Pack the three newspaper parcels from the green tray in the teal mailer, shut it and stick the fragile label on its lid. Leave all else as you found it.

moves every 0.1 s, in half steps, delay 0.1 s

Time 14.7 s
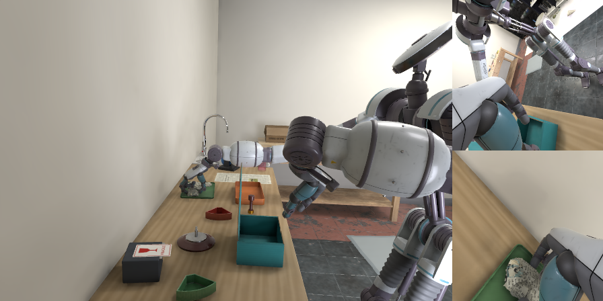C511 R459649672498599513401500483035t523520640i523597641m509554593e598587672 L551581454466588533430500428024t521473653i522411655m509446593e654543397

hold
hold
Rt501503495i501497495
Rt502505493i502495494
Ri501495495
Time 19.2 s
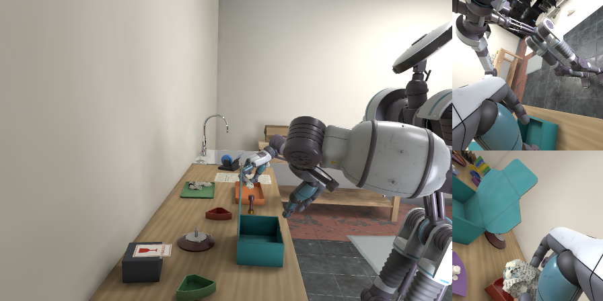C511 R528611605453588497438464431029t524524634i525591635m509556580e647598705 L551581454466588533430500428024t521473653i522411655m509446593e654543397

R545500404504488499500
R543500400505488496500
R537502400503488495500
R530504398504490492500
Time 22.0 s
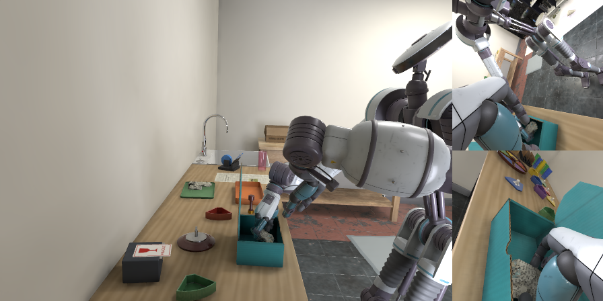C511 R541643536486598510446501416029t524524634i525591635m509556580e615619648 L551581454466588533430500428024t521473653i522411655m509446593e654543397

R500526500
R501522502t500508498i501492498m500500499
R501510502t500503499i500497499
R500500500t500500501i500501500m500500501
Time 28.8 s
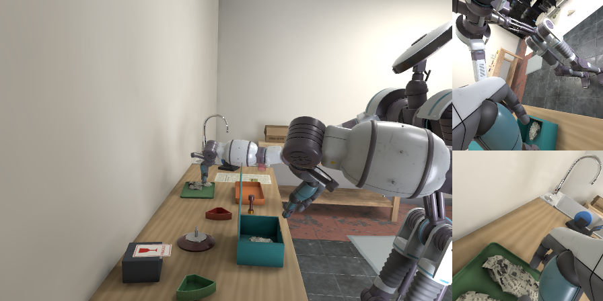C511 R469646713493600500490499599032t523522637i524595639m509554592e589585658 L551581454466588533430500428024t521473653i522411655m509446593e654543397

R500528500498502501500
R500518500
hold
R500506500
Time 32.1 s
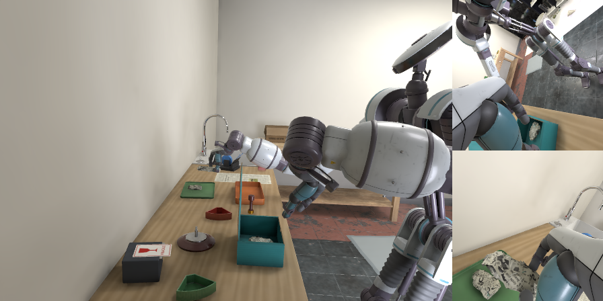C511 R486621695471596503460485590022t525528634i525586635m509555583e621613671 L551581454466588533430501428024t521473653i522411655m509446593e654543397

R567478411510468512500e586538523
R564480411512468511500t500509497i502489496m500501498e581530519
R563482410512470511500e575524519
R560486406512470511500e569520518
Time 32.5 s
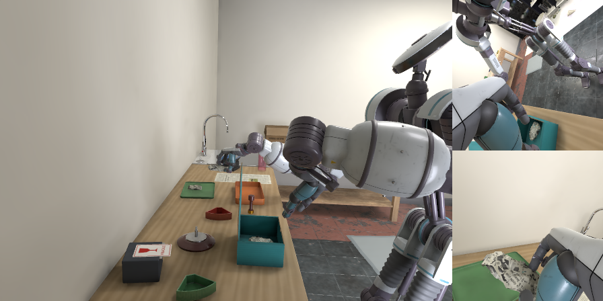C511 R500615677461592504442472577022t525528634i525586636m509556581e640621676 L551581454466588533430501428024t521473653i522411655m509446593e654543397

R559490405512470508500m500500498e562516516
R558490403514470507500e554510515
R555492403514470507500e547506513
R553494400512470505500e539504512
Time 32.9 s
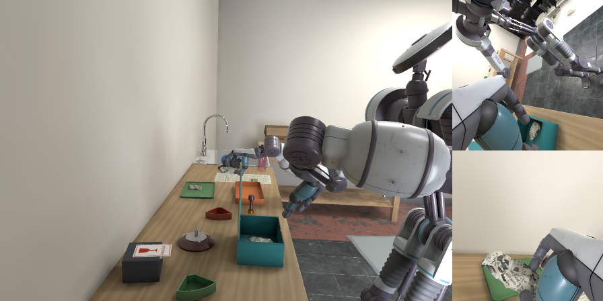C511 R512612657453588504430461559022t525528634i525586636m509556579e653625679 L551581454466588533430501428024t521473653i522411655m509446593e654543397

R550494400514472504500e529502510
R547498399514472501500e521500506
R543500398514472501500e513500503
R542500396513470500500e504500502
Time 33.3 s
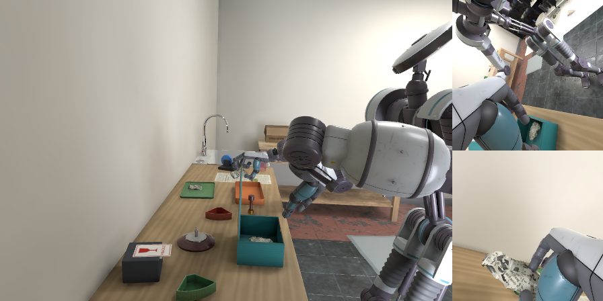C511 R523610636450586503421453539022t525528634i525586636m509556579e660625681 L551581454466588533430501428024t521473653i522411655m509446593e654543397

R540502395514470499500e495502497
R537500394514472499500e485502491
R533502392513472497500e477502488
R529506393512470495500e468502483
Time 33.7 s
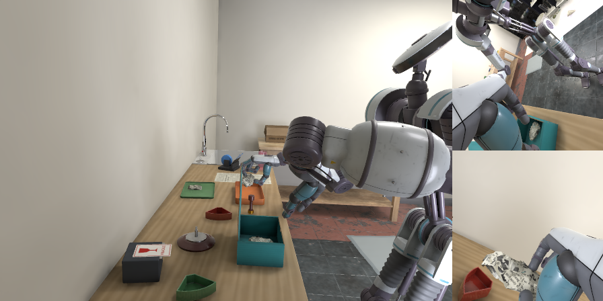C511 R532610613449586503416449517022t525528634i525586636m509556579e659626680 L551581454466588533430501428024t521473653i522411655m509446593e654543397

R526506393512470493500e461504478
R522506391511472491500e453504468
R518504390511472491500e448502462
R516510391511470488500e443502459
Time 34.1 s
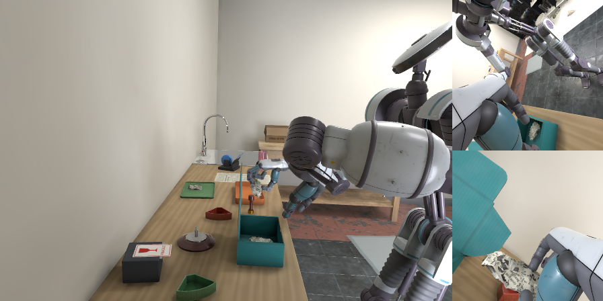C511 R538611591452588501412452494022t525528634i525586636m509556579e651627675 L551581454466588533430500428024t521473653i522411655m509446593e654543397

R512510389511470488500e439502454
R508510390508470488500e437498448
R502510389507470486500e433496444
R498514390507470484500e432492439
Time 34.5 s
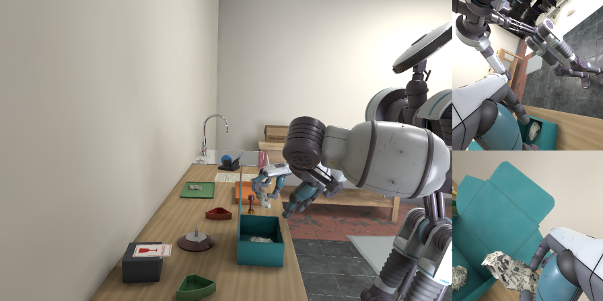C511 R542613567459591499413460472022t525528634i525586636m509556579e638627664 L551581454466588533430500428024t521473653i522411655m509446593e654543397

R494514391506470482500e431490435
R488512391503470482500e431484432
R484518392502472480500e436484431
R478516397502472480500
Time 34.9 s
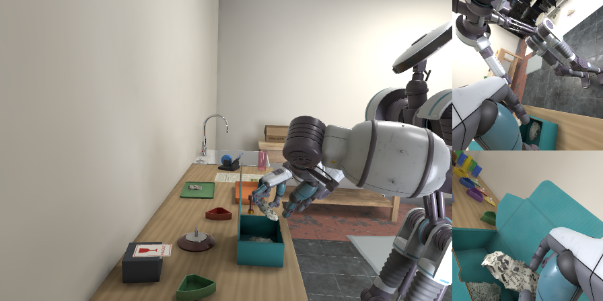C511 R542617544471596497417473451022t525528634i526586636m509556579e624625650 L551581454467588533430500428024t521473653i522411655m509446593e654543397

R476516411500476484500
R480514434498486488500
R484512459
R492504481
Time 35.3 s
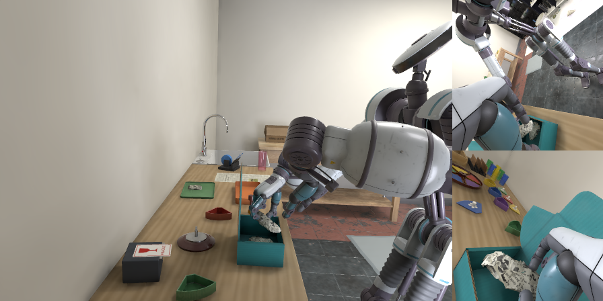C511 R538621525483598495424483438022t525528634i525586636m509556579e613621637 L551581454467588533430501428024t521473653i522411655m509446593e654543397

hold
R501500502498500501500
hold
R498502501502502499500
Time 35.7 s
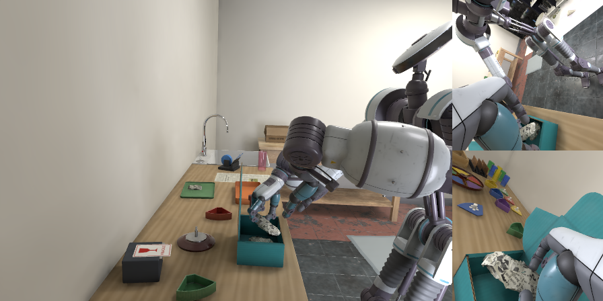C511 R537621522483598494424483438022t525528634i525586636m509556579e613621635 L551581454466588533430500428024t521473653i522411655m509446593e654543397

R497506503505506493500
R497514503507512486500
R497524505509518482500
R497534505512518483500
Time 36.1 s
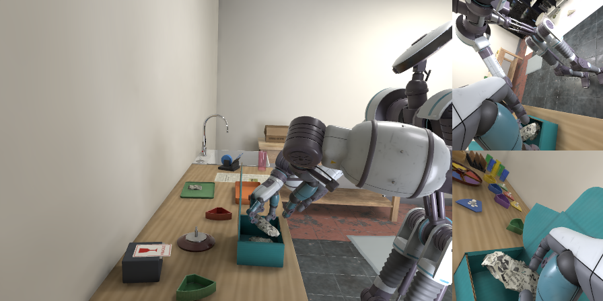C511 R537623523488599497420489441022t525528634i525586636m509556579e612621632 L551581454466588533430500428024t521473653i522411655m509446593e654543397

R498552504508514488500
R498564501505506493500
R500568503
R500558503
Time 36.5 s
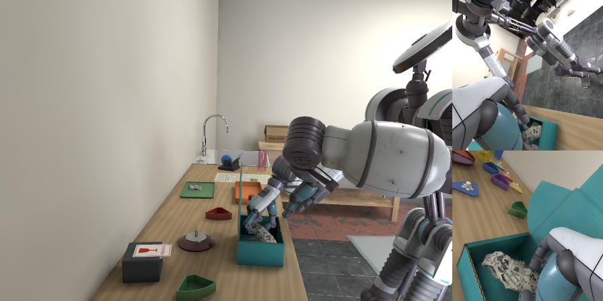C511 R537634524497600504414500448022t525528634i525586636m509556579e613623628 L551581454467588533430501428024t521473653i522411655m509446593e654543397

R501546502
R500534500
R500528500e507504505
R500522500t500506498i501493498e504502505
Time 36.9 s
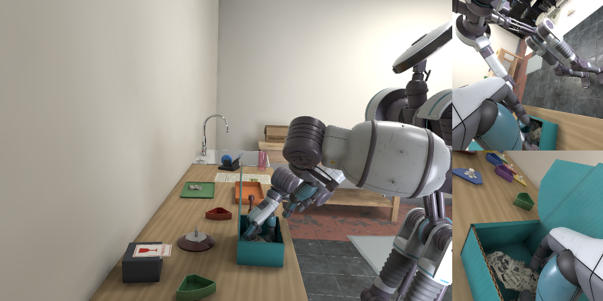C511 R537644524497600504414500448022t525528634i525586636m509556579e617625629 L551581454466588533430500428024t521473653i522411655m509446593e654543397

Rt500501500i500498500e503500503
Rt500499500i500501500
hold
Rt500498500i500502500
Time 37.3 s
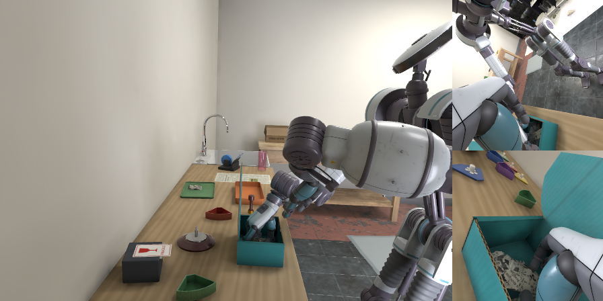C511 R537647524497600504414500448023t525528634i525586636m509556579e617625630 L551581454466588533430500428024t521473653i522411655m509446593e654542397

hold
Rt500496500i499504500
Rt500496501i499506500m500499505
Rt500498500m500498509
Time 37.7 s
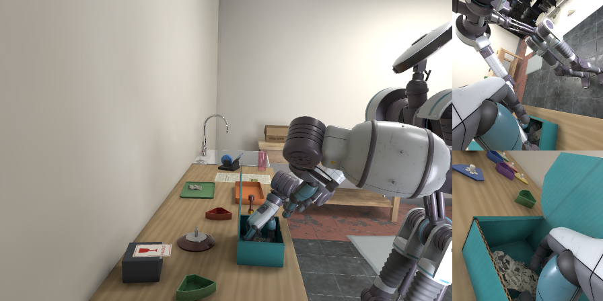C511 R537647524497600504414500448027t524525634i525589636m509556579e617626630 L551581454466588533430501428024t521473653i522411655m509446593e654543397

Ri500502500m500498509
Rm500500507
Rm499501505
Rm499501504
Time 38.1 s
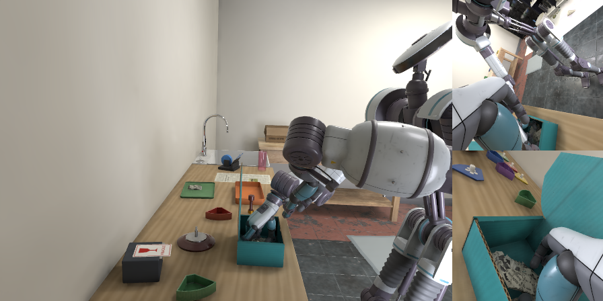C511 R537647524497600504414500448030t524523634i525593636m509554590e617626630 L551581454466588533430501428024t521473653i522411655m509446593e654543397

Rm500500502
hold
hold
R500484500
R500466500
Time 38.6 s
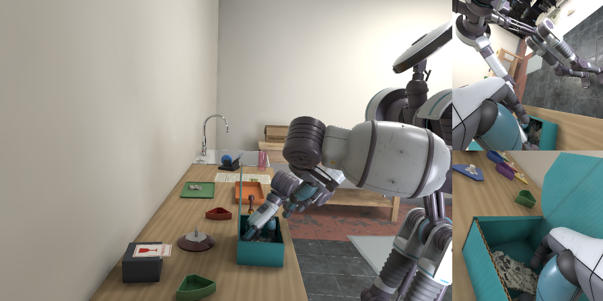C511 R537647524497600504414500448030t524523634i525593636m509554592e617625630 L551581454466588533430501428024t521473653i522411655m509446593e654543397

R499448498
R502438499
R503420500500502500500
R502408506500506503500e458466503
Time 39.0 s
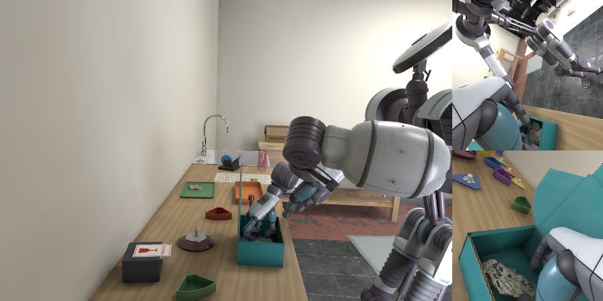C511 R537635524497600504414500448030t524523634i525593636m509554592e613622628 L551581454466588533430501428024t521473653i522411655m509446593e654543397

R510414525497514513500e473474527
R521434550497520521500t500500499i500499499
R531458573493524524500
R530466590491526523500
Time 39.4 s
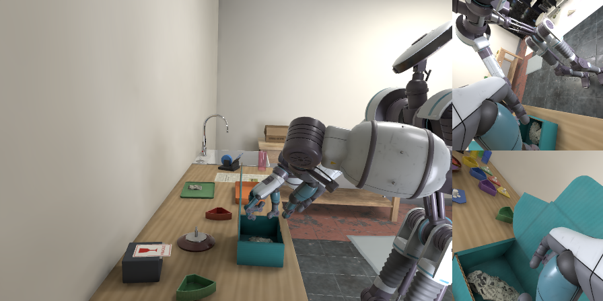C511 R539620529489599503411491456030t525523634i525593636m509554592e610620633 L551581453467588533430501428024t521473653i522411655m509446593e654543397

R526476601491528520500
R519484606491528520500e562516581
R512490609491526520500e564512585
R506492611490526519500t500501500e567510582
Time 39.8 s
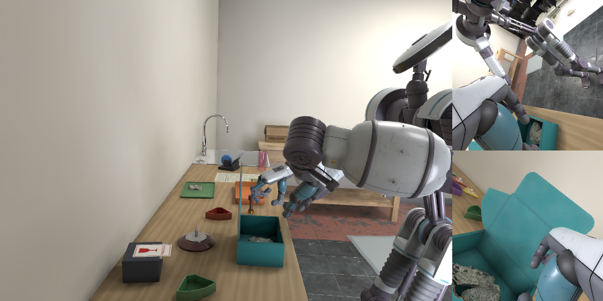C511 R543613549473596499407473476030t524523633i525592635m509554592e622624649 L551581454466588533430501428024t521473653i522411655m509446593e654543397

R502496610489526515500e569506575
R496496609489526515500e568500571
R489498610489526512500e566496568
R485502608489526512500e564494562
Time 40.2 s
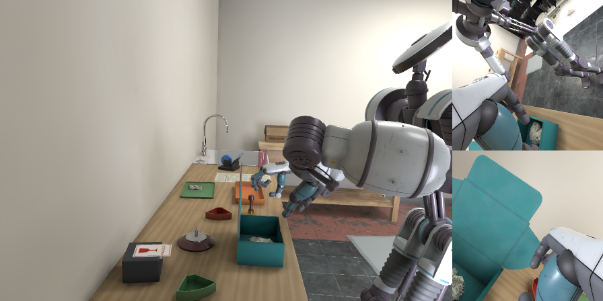C511 R543611576460592496408460499029t524524633i525592635m509554592e640625670 L551581454466588533430500428024t521473653i522411655m509446593e654543397

R478502606488526510500e558492556
R475504606488524510500e553492549
R471504604488524507500e547492542
R467504602488524507500e539490532
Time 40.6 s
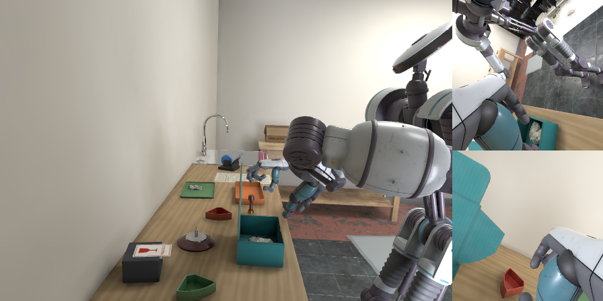C511 R538611596454589495412455517029t524524633i525592635m509554592e649624679 L551581454466588533430501428024t521473653i522411655m509446593e654543397

R462502601488526507500e532490526
R460506600488526505500e524494519
R455506596487524503500e515496511
R451506595487524503500e507498505
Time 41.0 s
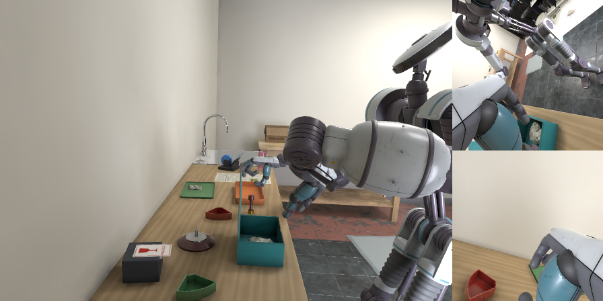C511 R529612620449586495420455540029t524524633i525592635m509554592e657621686 L551581454466588533430501428024t521473653i522411655m509446593e654543397

R448508594488526502500e498498501
R447510593490526500500e489500496
R443508591490524500500e481500492
R440510588489524499500e474502488
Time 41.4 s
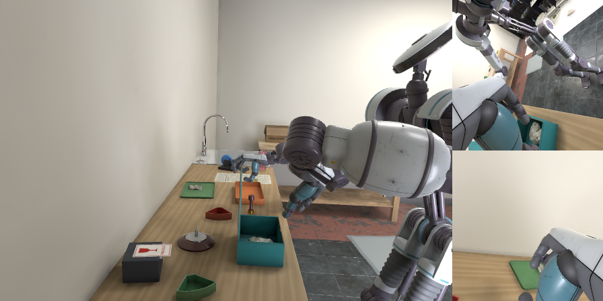C511 R519613638448585497428458555029t524524633i525592635m509554592e656621686 L551581454466588533430500428024t521473653i522411655m509446593e654542397

R436508586489526499500e462500482
R435510585490526498500e455498480
R432512581492526496500e448496478
R428512580492526496500e440492474
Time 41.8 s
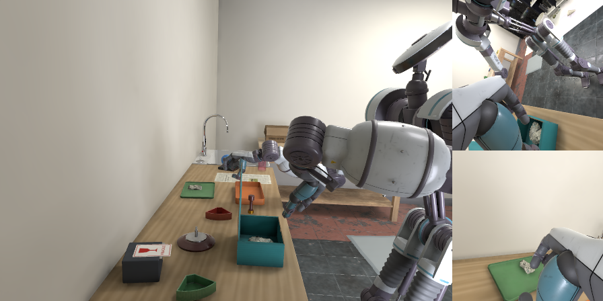C511 R506616657449586498438465571029t524524633i525592635m509554592e649620683 L551581454466588533430500428024t521473653i522411655m509446593e654543397

R426514576492526496500e435488471
R424516575491526495500e429484467
R423518573492528494500e422478465
R421520570492528494500
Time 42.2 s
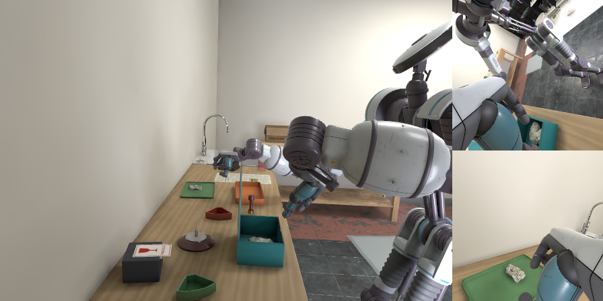C511 R488620676453588501454474585029t524524633i525592635m509554592e631616676 L551581454466588533430500428024t521473653i522411655m509446593e654542397

R420524566494528492500
R420526563494530492500
R422532556494530489500
R427538547495530488500
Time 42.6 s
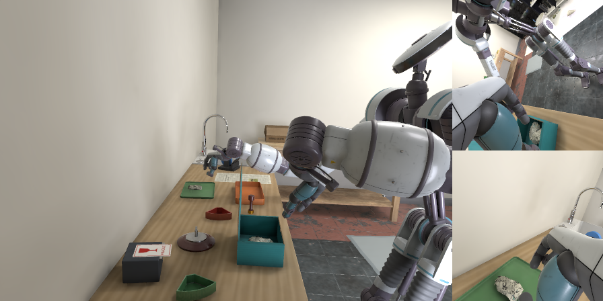C511 R474625689458591504469481593029t524524633i525592635m509554592e617610669 L551581454466588533430500428024t521473653i522411655m509446593e654542397

R449536529498524491500
R472530513499518493500
R490518503
R496502498502504499500
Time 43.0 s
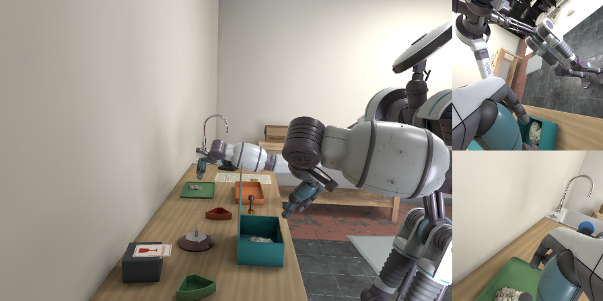C511 R463633697467594508485486598029t524524633i525592635m509554592e601600659 L551581454467588533430501428024t521473653i522411655m509446593e654543397

hold
hold
hold
hold
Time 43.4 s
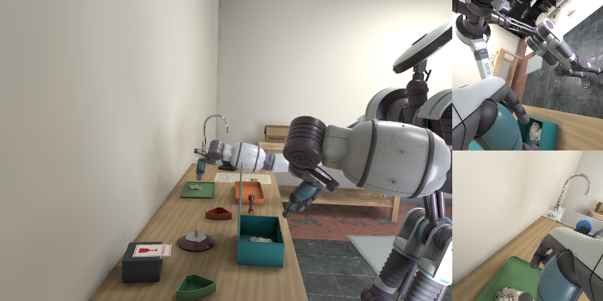C511 R462633697467594509486486598029t524524633i525592635m509554592e599599658 L551581454466588533430500428024t521473653i522411655m509446593e654542397

hold
R498502501
hold
hold
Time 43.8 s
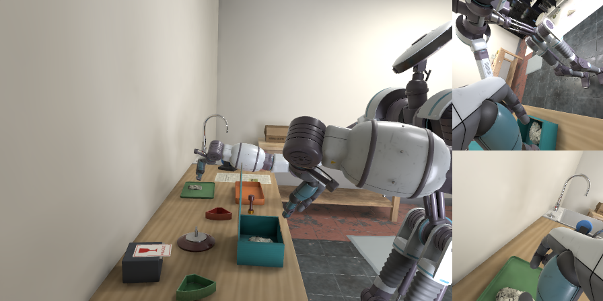C511 R462633697467594509486486598029t524524633i525592635m509554592e599599658 L551581454466588533430501428024t521473653i522411655m509446593e654543397

hold
R497518500496498493500
R493536498492498484500
R489552499488496476500
R486560499486496473500
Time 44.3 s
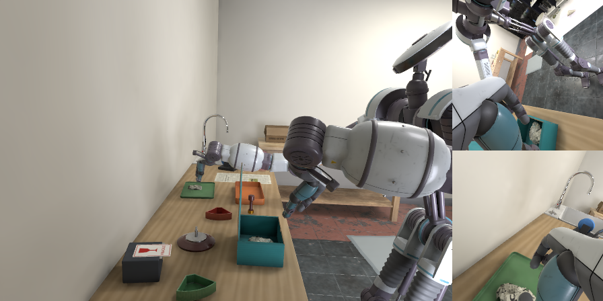C511 R462637697473596506485489598029t524524633i525592635m509554592e596596657 L551581454466588533430500428024t521473653i522411655m509446593e654543397

R489554499489496480500
R493538498494498489500
R499530498498500494500
R499524498
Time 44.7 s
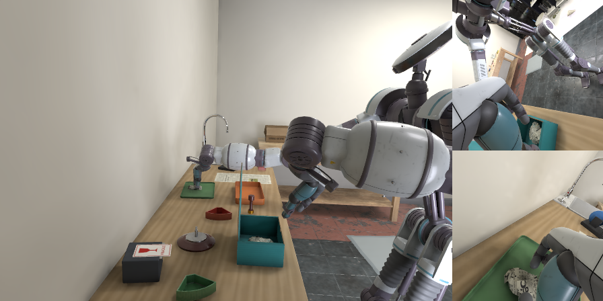C511 R460649696487599498481500598029t524524633i525592635m509554592e587585651 L551581454467588533430501428024t521473653i522411655m509446593e654543397

R498514501
hold
R500504500
hold
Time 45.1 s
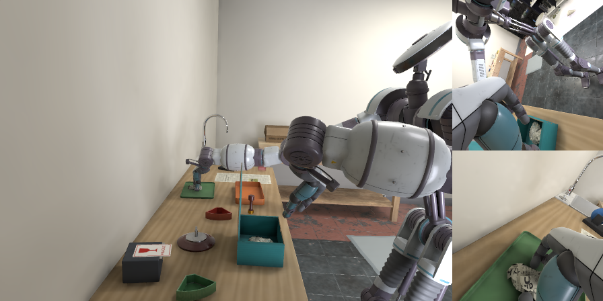C511 R460651696488599498482500598028t524524633i525592635m509554592e585582650 L551581454466588533430500428024t521473653i522411655m509446593e654542397

Rt500501500i500499500
Rt500504500i501495500
Rt500508500i501492500
Rt500510501i501490501
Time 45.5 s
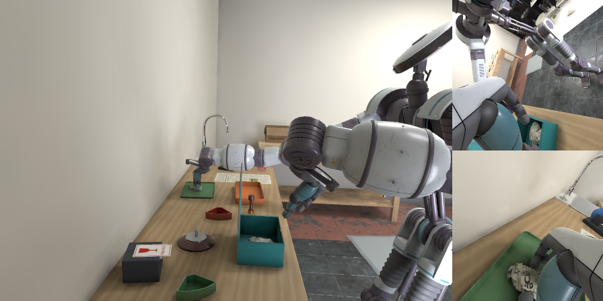C511 R460651696488599498482500598026t524526633i525591634m509554592e585582650 L551581454466588533430501428024t521473653i522411655m509446593e654543397

Rt500502500i500499500
Rt501505498i501496498m500500496
Rt501508497i501492496
Ri501492497m500500496
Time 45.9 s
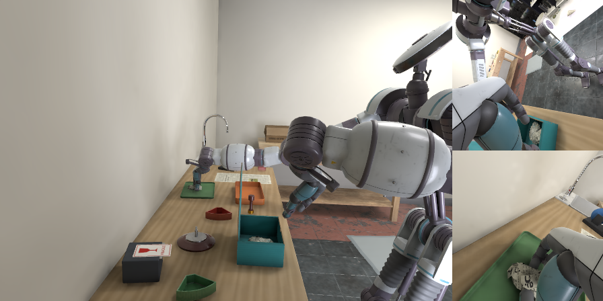C511 R460651696488599498482500598019t525530633i526586634m509554590e585582650 L551581454466588533430501428024t521473653i522411655m509446593e654543397

Rt500510497i501490497m500500496
Rm500500496
Rm500500496
Rm500500496
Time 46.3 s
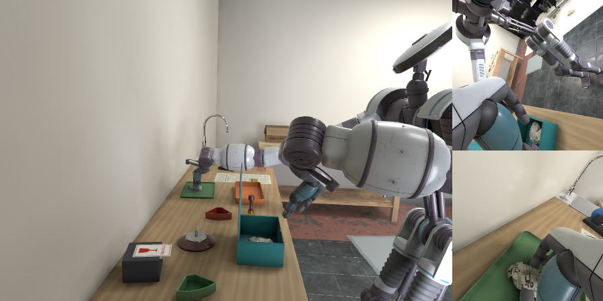C511 R460651696488599498482500598018t524531633i525585634m509554586e585582650 L551581454466588533430501428024t521473653i522411655m509446593e654543397

hold
Rm500500496
R500496503
R500486503
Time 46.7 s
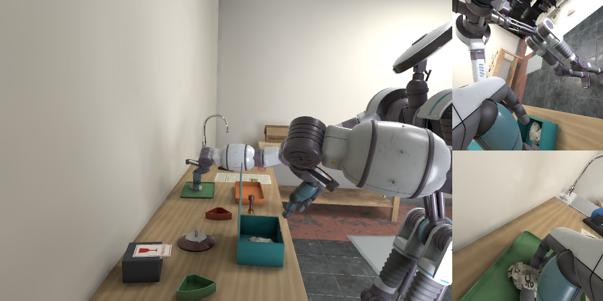C511 R460651696488599498482500598018t524531633i525585634m509555581e585582650 L551581454466588533430501428024t521473653i522411655m509446593e654543397

R500472503m500501499
R502458499500498500500t501510497i501491497
R506438495500494503500
R515428490502490506500e540544537
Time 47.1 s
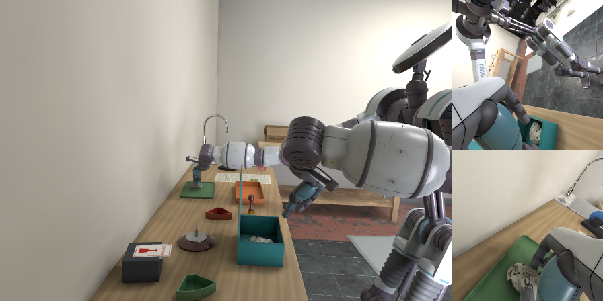C511 R460646696488599498481500598017t524532633i526584634m509555579e586584651 L551581454466588533430501428024t521473653i522411655m509446593e654543397

R530434480502484509500
R544444469503478510500
R554452458505474512500
R564454445506470513500
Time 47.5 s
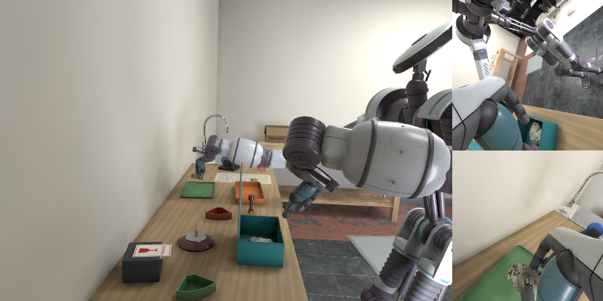C511 R465632692482598498470496595017t524532633i526584634m509555579e598597660 L551581454466588533430501428024t521473653i522411655m509446593e654543397

R575458436507468515500
R580464427507468515500
R578468425506468513500e591548542
R576472422506468511500
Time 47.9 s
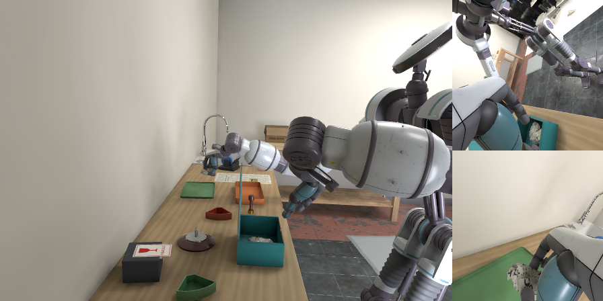C511 R482622677470595499449485585017t524532633i526584634m509555579e623614670 L551581454466588533430501428024t521473653i522411655m509446593e654543397

R576478422508468509500
R572480418509470511500
R571482416510470510500e567518528
R568484413509470508500e561512527
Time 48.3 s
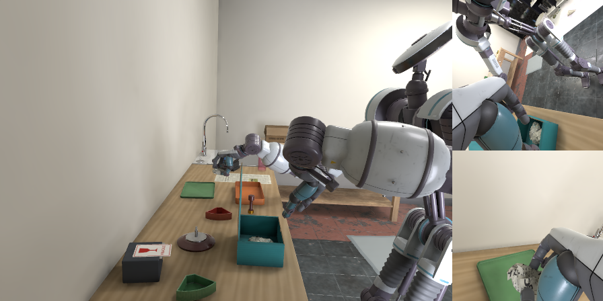C511 R496617662463593498435476572017t524532633i526584634m509555579e635619675 L551581454466588533430501428024t521473653i522411655m509446593e654543397

R567486411509470508500e555510522
R564488411511470507500e549508519
R562490408512470505500e540506517
R558490406512470505500e533504515
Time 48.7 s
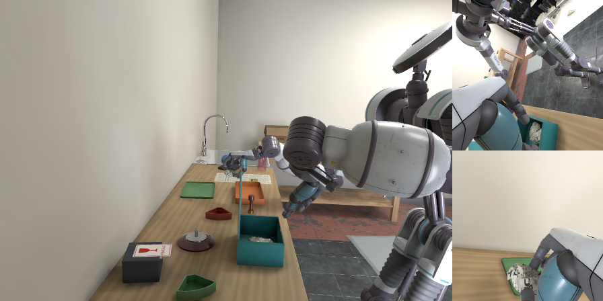C511 R510613644458591498423466554017t524532633i526584634m509555579e647622680 L551581454467588533430501428024t521473653i522411655m509446593e654543397

R556496405511470504500e527504511
R555494403511470504500e519502508
R553496400513470503500e510502502
R548496398511470501500e500502497
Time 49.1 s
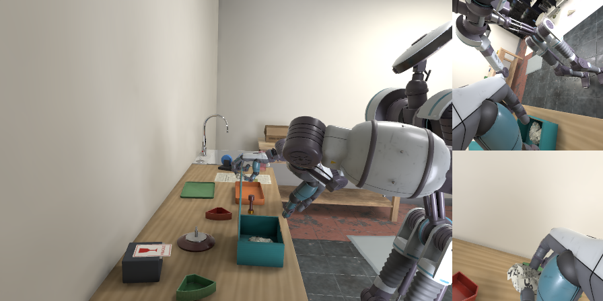C511 R523611624455589497416458533017t524532633i526584634m509555579e653622682 L551581454466588533430501428024t521473653i522411655m509446593e654543397

R544498399511470501500e492502494
R540500397513470500500t502510496i501492498e484502490
R539502396513470500500e475504482
R535500394512470498500e468504477
